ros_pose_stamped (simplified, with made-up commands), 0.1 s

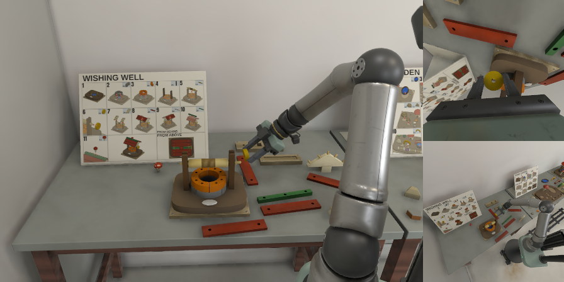R 404 -355 1015, 66 25 -71, -63 71 -32, 43. Camera 71 585 1611, 40 -78 -48, -89 -45 -1
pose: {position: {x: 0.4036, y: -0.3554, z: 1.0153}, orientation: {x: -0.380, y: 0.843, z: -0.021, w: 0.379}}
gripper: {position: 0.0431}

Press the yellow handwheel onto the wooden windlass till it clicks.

pose: {position: {x: 0.3907, y: -0.3288, z: 1.0221}, orientation: {x: -0.326, y: 0.856, z: 0.025, w: 0.401}}
gripper: {position: 0.0311}
